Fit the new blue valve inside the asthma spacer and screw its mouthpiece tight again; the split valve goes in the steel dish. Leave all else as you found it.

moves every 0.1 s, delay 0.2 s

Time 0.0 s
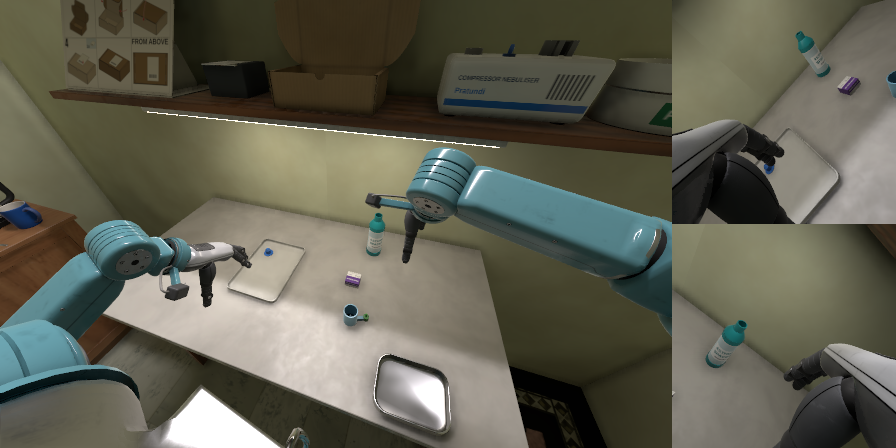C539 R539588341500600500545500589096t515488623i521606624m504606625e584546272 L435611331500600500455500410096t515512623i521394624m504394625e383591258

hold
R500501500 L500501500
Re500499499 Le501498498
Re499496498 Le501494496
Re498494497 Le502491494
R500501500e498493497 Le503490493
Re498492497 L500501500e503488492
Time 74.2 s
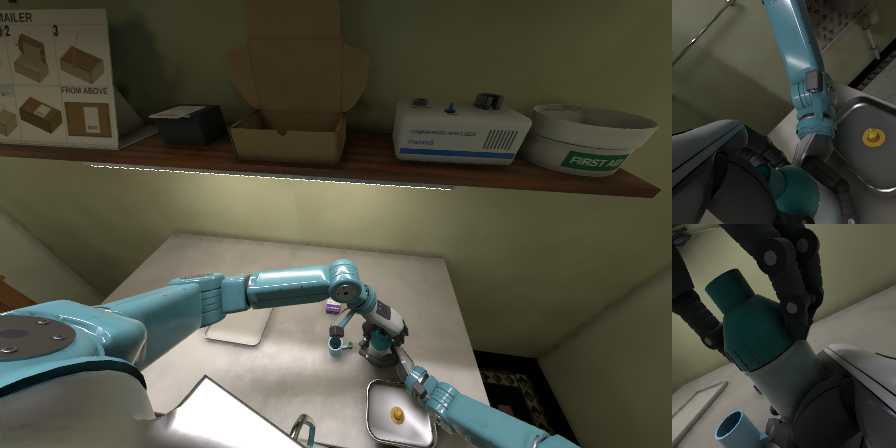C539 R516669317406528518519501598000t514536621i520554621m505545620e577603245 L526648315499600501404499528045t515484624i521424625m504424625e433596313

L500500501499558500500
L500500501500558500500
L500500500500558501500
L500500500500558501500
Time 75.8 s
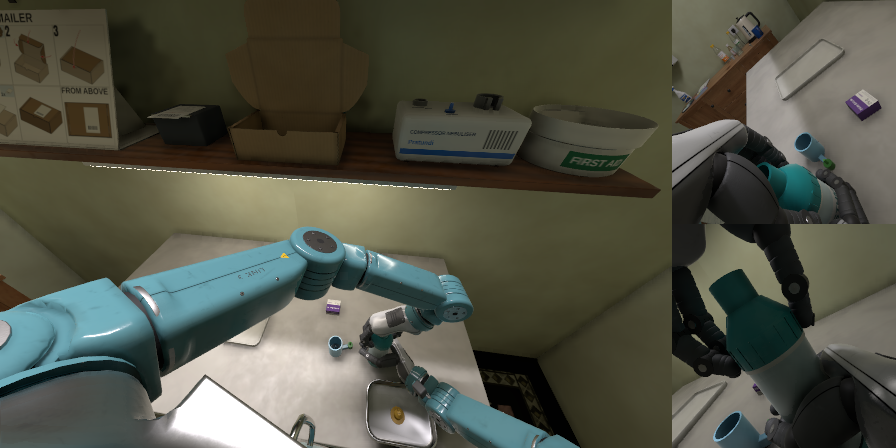C539 R516669318406527519520502598000t515536621i520554621m505544620e577603245 L526649315501600500600499504045t522485624i520424625m503426625e487572314

hold
Rt500512496i500494498m500499499 Lt490466491
Rt500500499i500499500m500499500 L500500501500501500500
Rt500499500i500501500m500501500 Lt489467491
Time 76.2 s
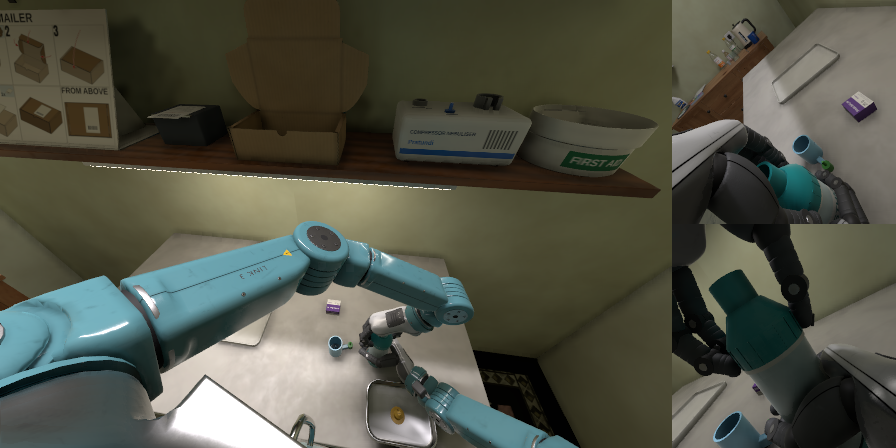C539 R516669318406527519521502598000t515536621i520554621m505544620e577603245 L526649315500600500600500500044t522484624i520424625m503426625e488571314

Rt499500500i500501500m500502500
Rt499500500i500502500m500503500
Rt499500500i500502500m500503501
Rt499491501i500512502m500516503 Lt502466491i499521495m502514496
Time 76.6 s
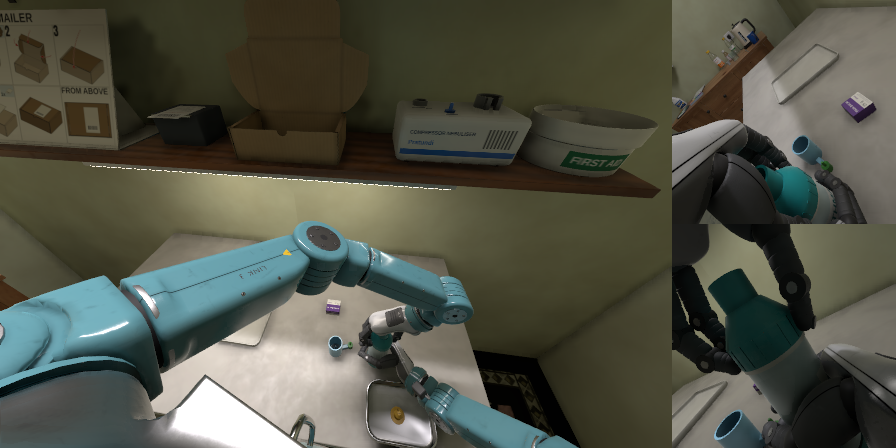C539 R516669317406528519520502598004t516532622i520557622m505546620e577603245 L526649315500600500600500500045t511484624i522425625m503424626e488571314

Rt500483502i501521502m500524504
Rt500481502i501520502m499521503 Lt506467491
Rt500486501i501508501m499514502
Rt500498501i501499501 Lt509467492i498520495
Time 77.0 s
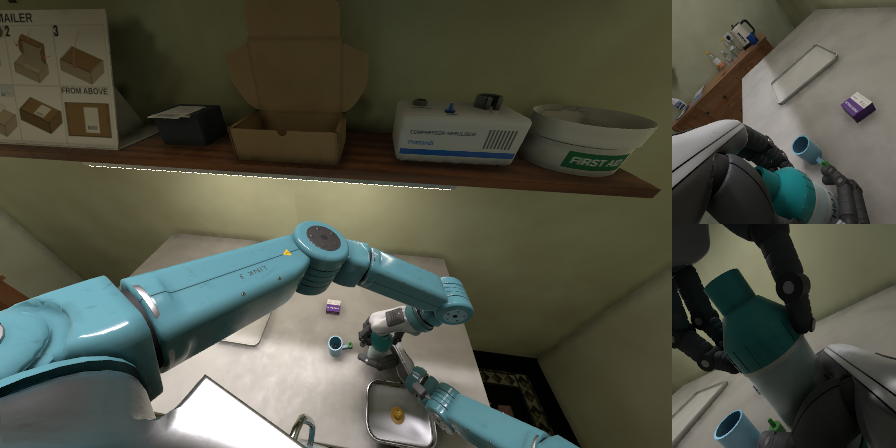C539 R516669317406528518520501598034t515520623i520573624m505565623e577603245 L526649315500600500600500499045t507484624i523426625m505423626e488571314

Rt500505501i500496501m500503501
Rt500500501i500503501m500507501 Lt509467491
Rt500492500i500510500m500512501
Ri500510500m500511500 Lt508466491i497520495m500514496
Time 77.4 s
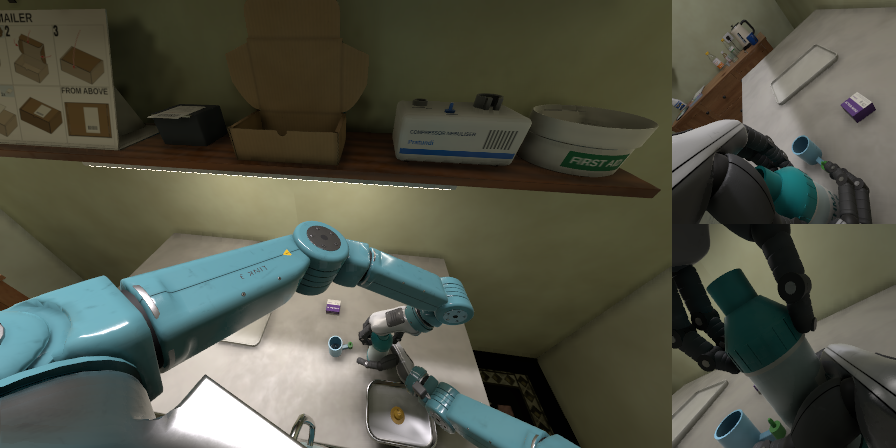C539 R516669317406528518519501598045t515515625i521576626m504575625e577603245 L526649315500600500600500499045t510485624i523426625m505424626e488571314

hold
hold
hold
R503499499
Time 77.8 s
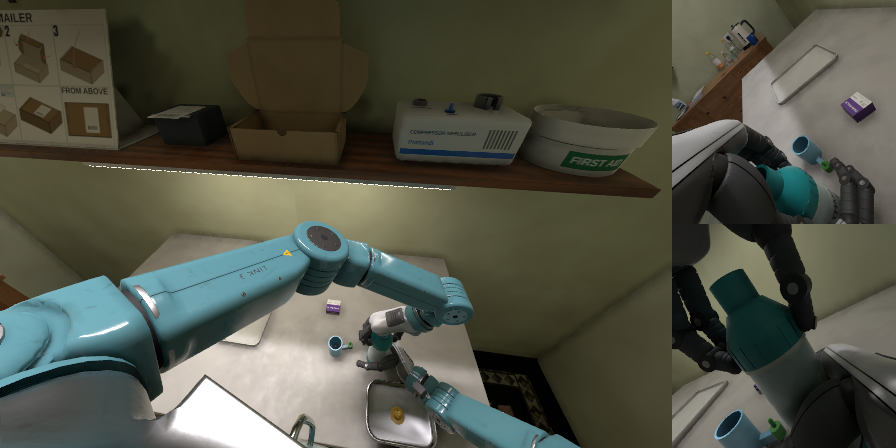C539 R516669317406528518519501598064t515507624i521586626m504586625e577603246 L526649315500600500600500499045t514485624i522425625m505424626e488571313

R509497498 Lt505465491i499522495
R514496498
R516496497
R515496497
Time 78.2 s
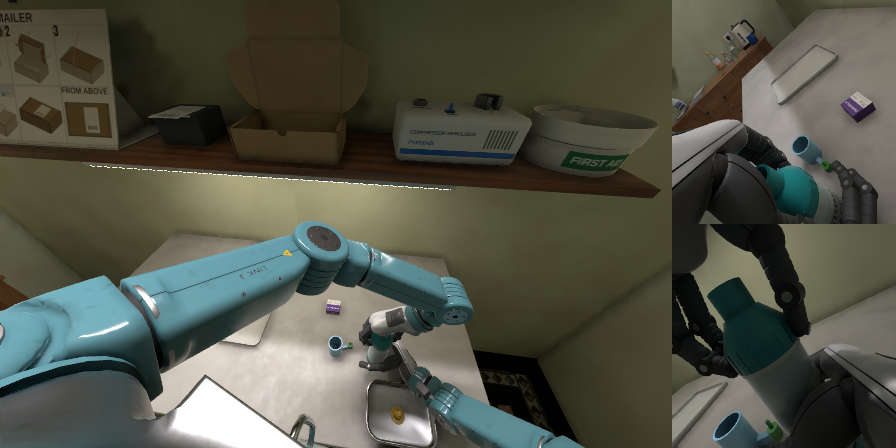C539 R518668317406528518519501598065t515506624i521587626m504587625e579602245 L526649315500600500600500499045t515485624i522425625m505424626e488571313

R515496497
R515496497
R515495497 Lt503466491i498521494m500513496
R517495497
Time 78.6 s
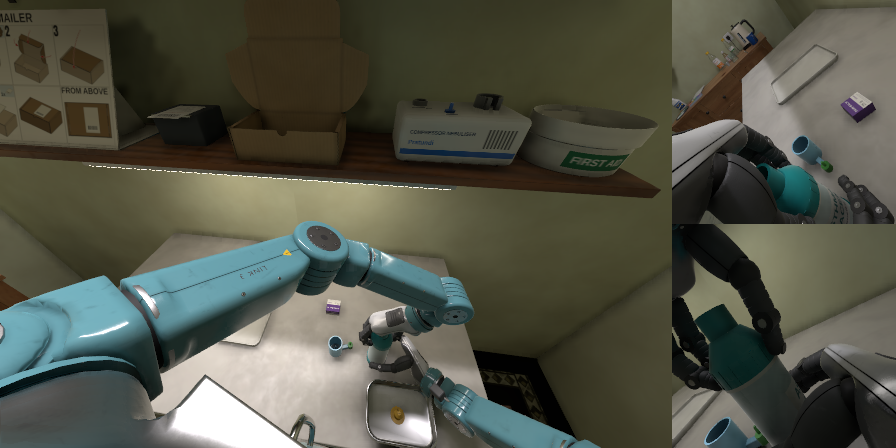C539 R525667315406528518519501598065t515506624i521587626m504587625e584600244 L526649315500600500600500499045t516485624i522425626m505425626e488571314

R519494496e513491499
R526491495e518488498 L500494500500499500500
R535486493e525484495 L500485501500496500500e495498505
R540480492 L499483506500489500500t503465490i499522494e492503505
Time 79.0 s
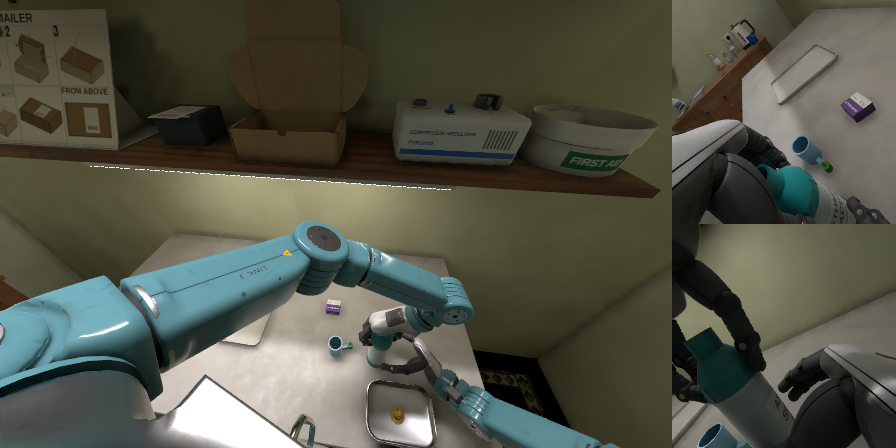C539 R532664314406528518519501598065t515506624i521587626m504587625e590598242 L526649315500600500600500499045t516485624i521425625m504425625e488571314

R538472493 L498491511500478500500e493506502
R530470495 L496498515500468500500
R522475496 L495500518500462500500
R513483498 L495500520500460500500
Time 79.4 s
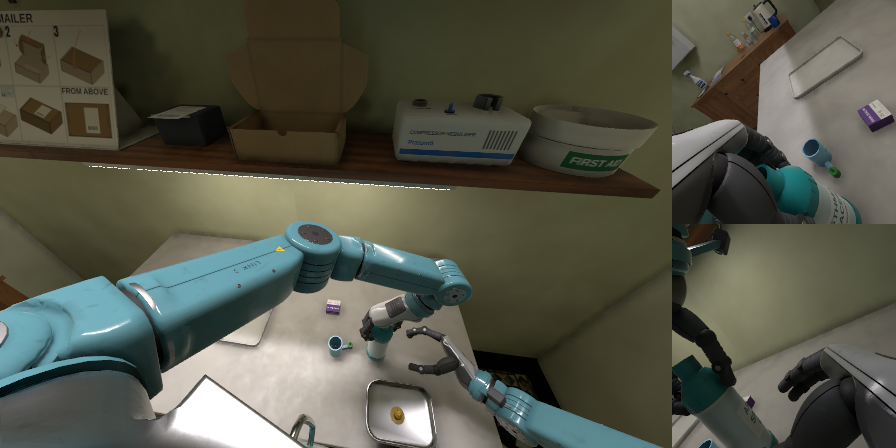C539 R548655311406528519520501598065t515506624i521587626m504587625e602589239 L525644318500600500597500522045t516485624i521425625m504425625e486572315

R505492499 L496500520500459500500
L496500520500458500500
L495500520500458500500
L495500520500459500500
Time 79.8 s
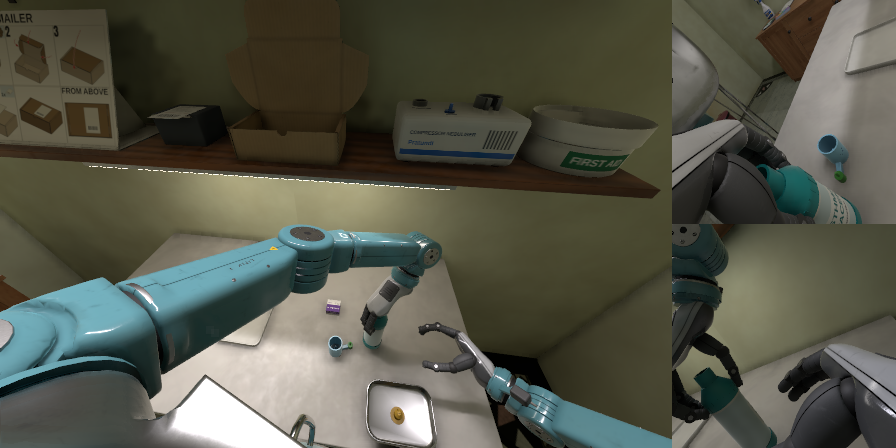C539 R553649310406528518519501598065t515506624i521587626m504587625e609582236 L523644327500600500568500573045t516485624i521425625m504425625e484574316

L495500520500459500500
L496500520500459499500e470501515
L496499520500459499500
L495499521500459500500
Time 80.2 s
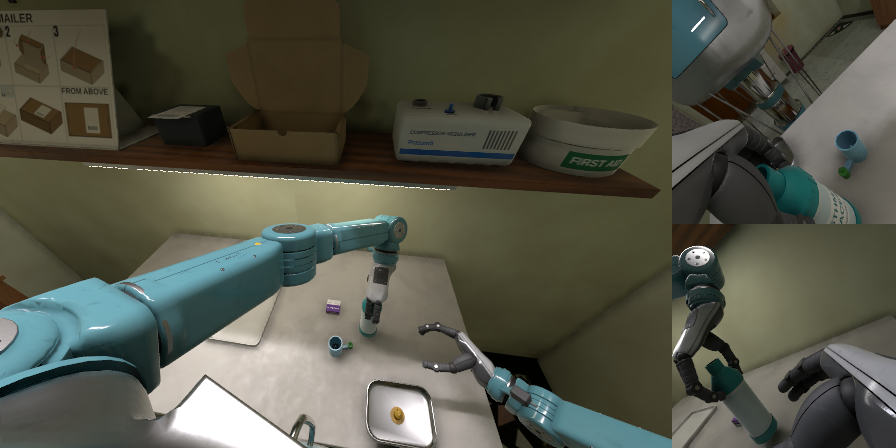C539 R553649310406528518519501598065t515506624i521587626m504587625e609582236 L521644335500600500513500599045t516485624i521425625m504425625e477575319

L495499523500458500500
L494500524500458500500
L494500526500459499500
L494500526500459499500
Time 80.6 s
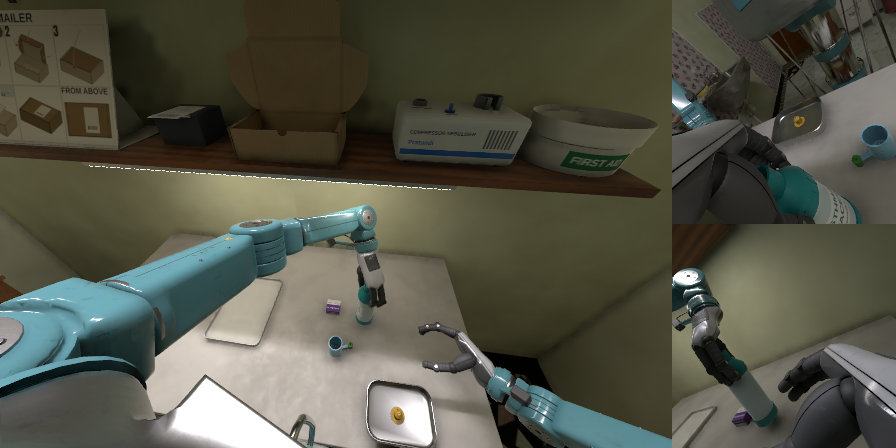C539 R553649310406528518519501598065t515506624i521587626m504587625e609582236 L520644344499600500453500588045t516485624i521425625m504425625e462576325

L494499526500458500500
L494500526501458500500
L494500526501459500500
L494499527500459499500e473497500
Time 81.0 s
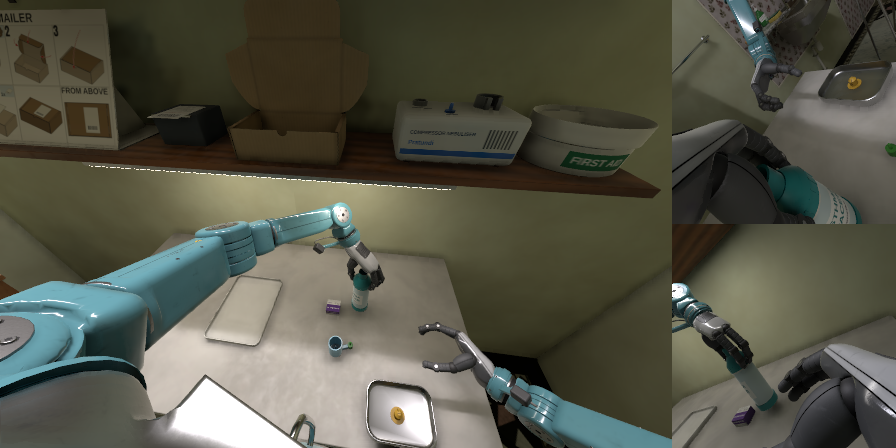C539 R553649310406528518519501598065t515506624i521587626m504587625e609582236 L517644354500600500415500552045t516485624i521425625m504425625e446579326

L493500528500458499500
L492500533500458500500
L492500540500459500500
L491500543501461500500
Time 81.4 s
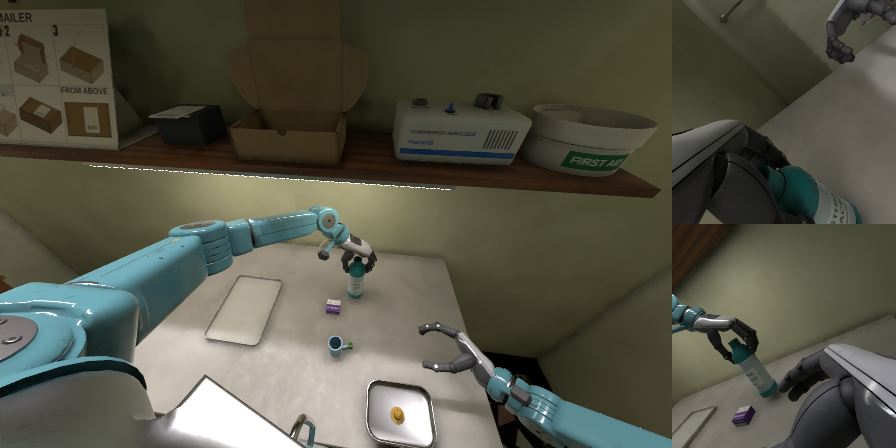C539 R553649310406528518519501598065t515506624i521587626m504587625e609582236 L515643366500600500400500494045t516485624i521425625m504425625e435578326

L491500541501464500500
L492501534501471500500
L495504524501479501500
L497509514501488501500
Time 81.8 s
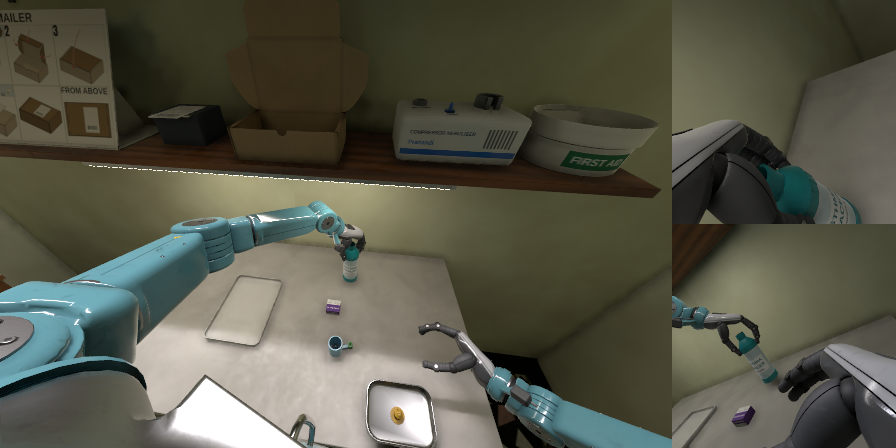C539 R553649310406528518519501598065t515506624i521587626m504587625e609582236 L511643383501600499420500441045t516485624i521425625m504425625e436577327

L499513506
L499513501
L501507500500500500500t502465491
L500501500
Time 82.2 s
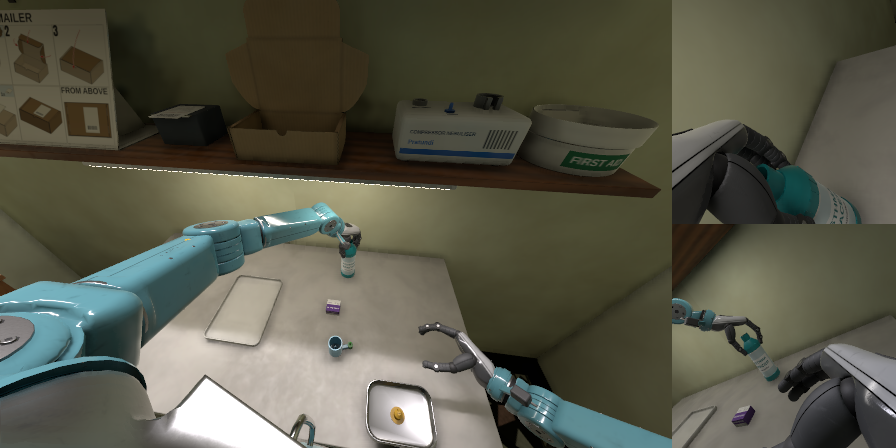C539 R553649310406528518519501598065t515506624i521587626m504587625e609582236 L509647390500600500433500426045t516485624i521425625m504425625e441578326

L500499500
hold
Lt502466491i499521495
Lt501476495i499515497m501509497
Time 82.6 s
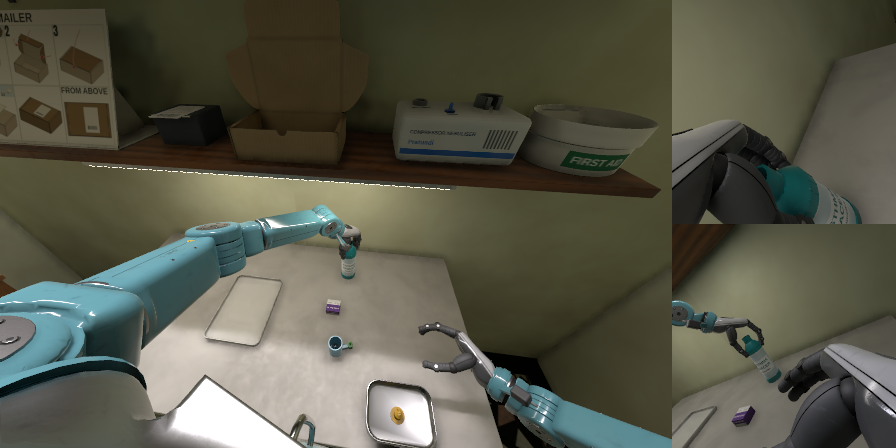C539 R553649310406528518519501598065t515506624i521587626m504587625e609582236 L509648390501600500433500425045t515485624i521425625m504425625e441579326

Lt501493499i500504499m500503499
Lt500501500i500499500m500499500
Lt500501500i500499500m500499500
Lt500501500i500498500m500498500
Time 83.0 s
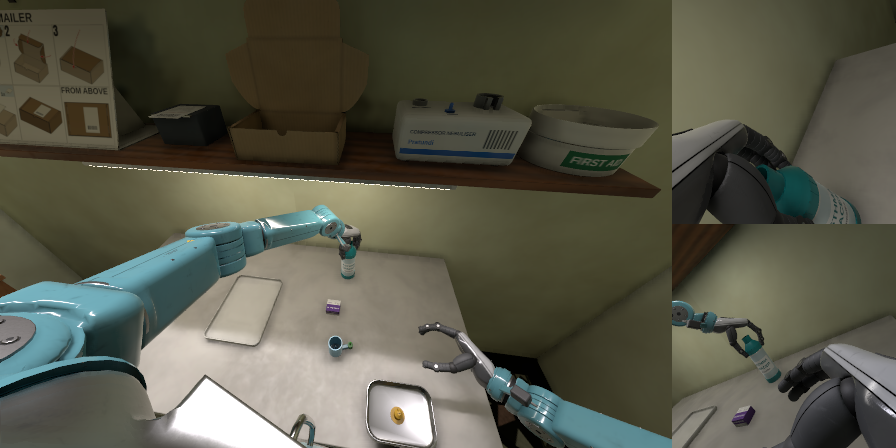C539 R553649310406528518519501598065t515506624i521587626m504587625e609582236 L509648390500600500433500426046t514486624i521424625m504424625e441579326

Lt500501500i500498500m500498500
Lt501505500i500494500m500494500
Lt501508500i500490500m500490500
Lt500506500i499493500m501492500
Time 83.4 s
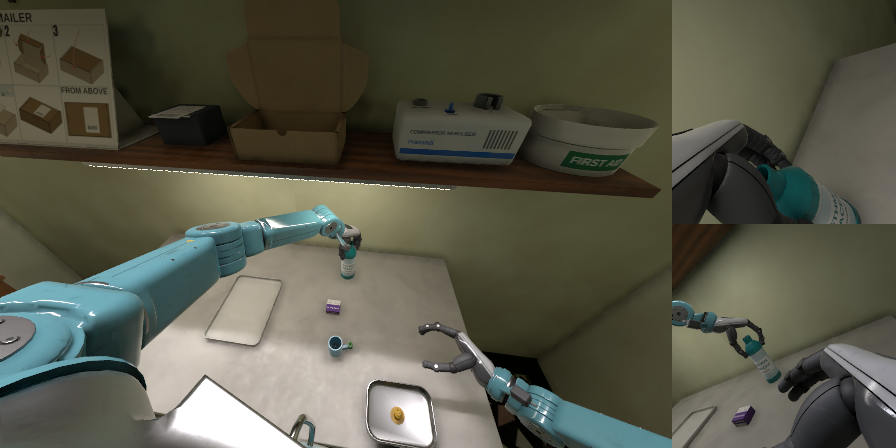C539 R553649310406528518519501598065t515506624i521587626m504587625e609582236 L510648390500600500433500426052t515488624i522421625m503421625e442579326

Lt500502500
L500497500i500499500
L500487500
L499476500502500499500
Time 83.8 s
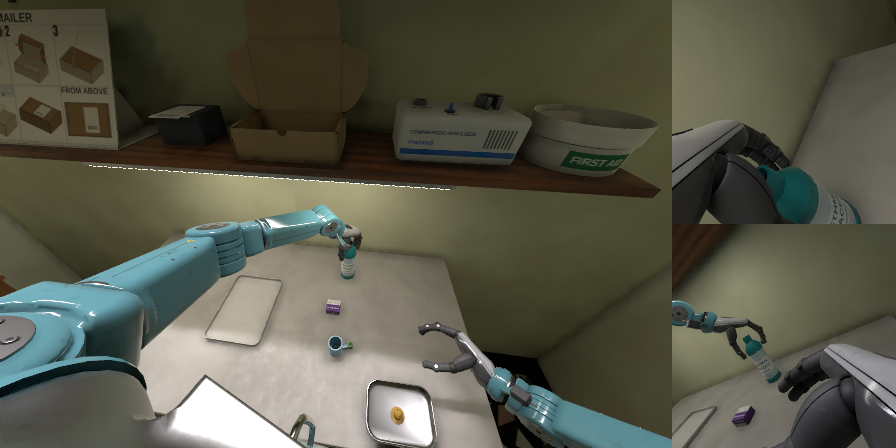C539 R553649310406528518519501598065t515506624i521587626m504587625e609582236 L510648390500600500433500426067t515494624i521413625m504413625e442579326

L498472499507500495500e475491502
L497474497511500491500
L497477496512500488500
L493480496512500488500
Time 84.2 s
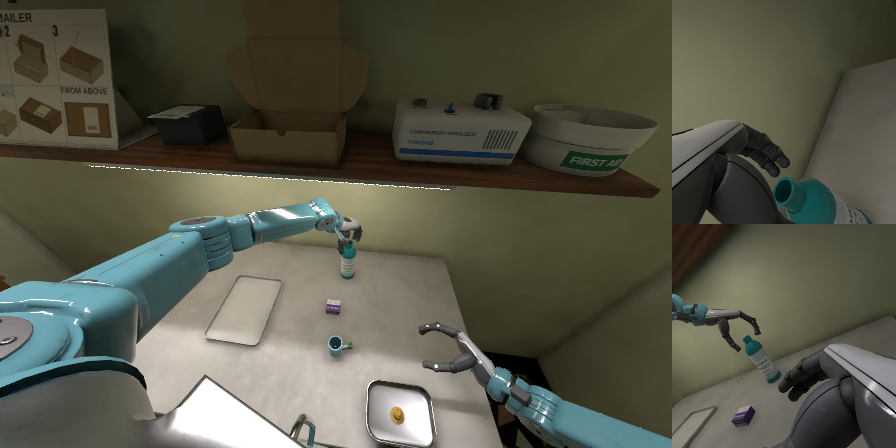C539 R553649310406528518519501598065t515506624i521587626m504587625e609582236 L509639390505600507434509426067t515494624i521413625m504412625e435576327

L481484495510500491500
L468489493506500495500
L456493492
L450495491500500499500
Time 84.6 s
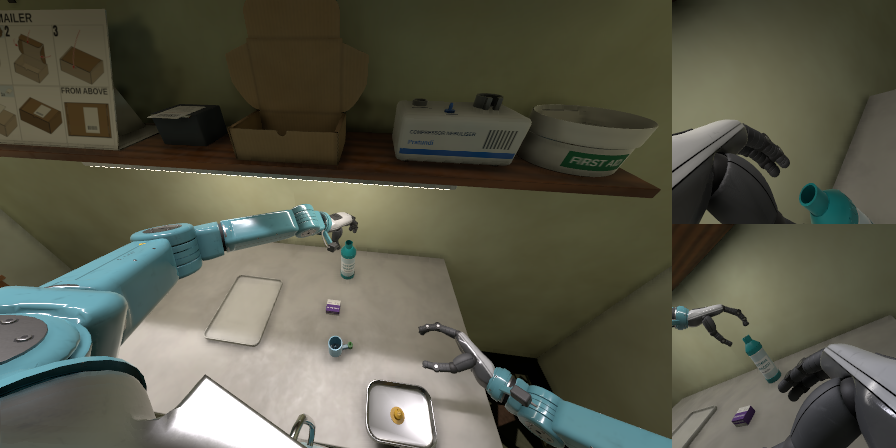C539 R553649310406528518519501598065t515506624i521587626m504587625e609582236 L504630389519596522436530429067t515494624i521413625m504412625e421578323

L450496491
L454497492
L464497494
L475498495
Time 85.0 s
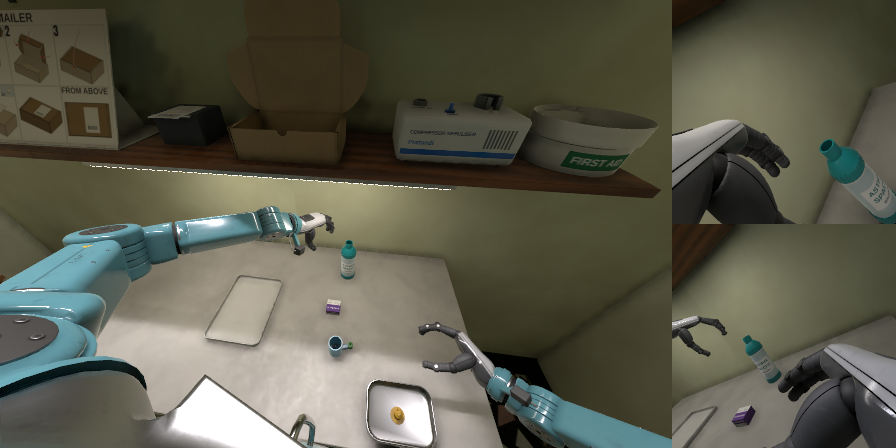C539 R553649310406528518519501598065t515506624i521587626m504587625e609582236 L484628385521595524437531429067t515494624i521413625m504412625e403572317

L487499498
hold
hold
hold
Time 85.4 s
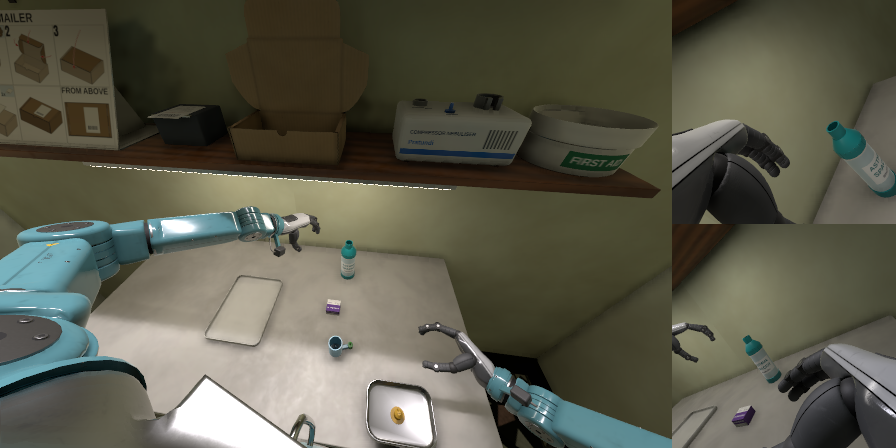C539 R553649310406528518519501598065t515506624i521587626m504587625e609582236 L475627384521595523437531429067t515494624i521413625m504412625e395567313

hold
hold
hold
hold
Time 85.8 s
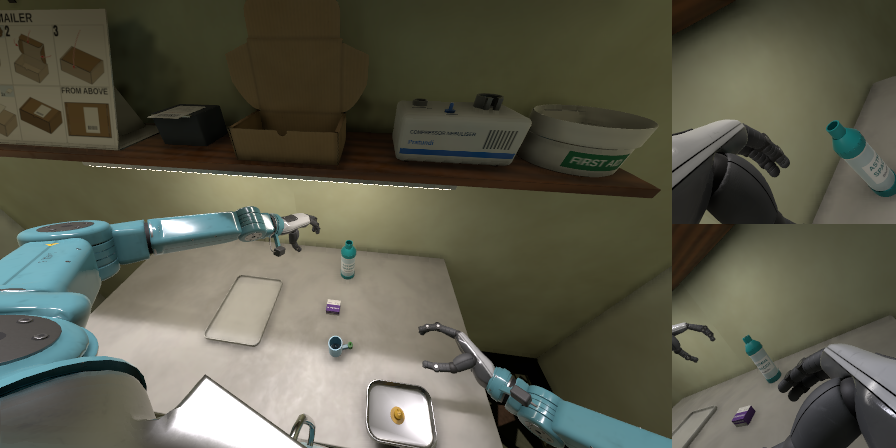C539 R553649310406528518519501598065t515506624i521587626m504587625e609582236 L475627384521595523437531429067t515494624i521413625m504412625e395567313

hold
hold
hold
hold
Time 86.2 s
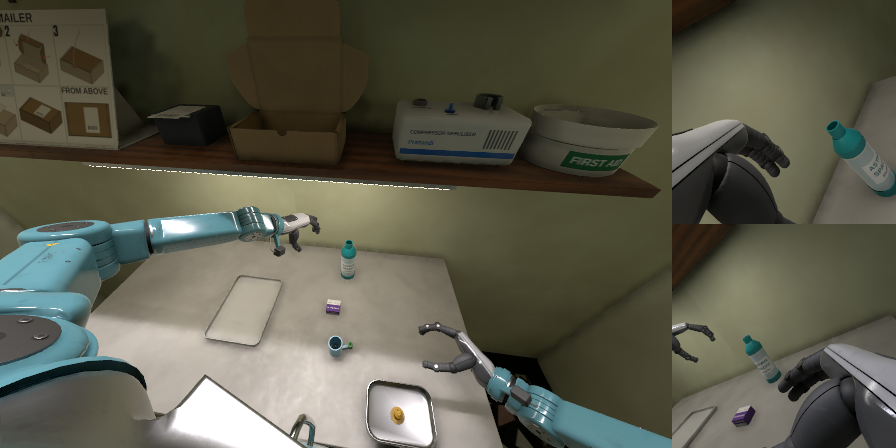C539 R553649310406528518519501598065t515506624i521587626m504587625e609582236 L475627384521595523437531429067t515494624i521413625m504412625e395567313

done
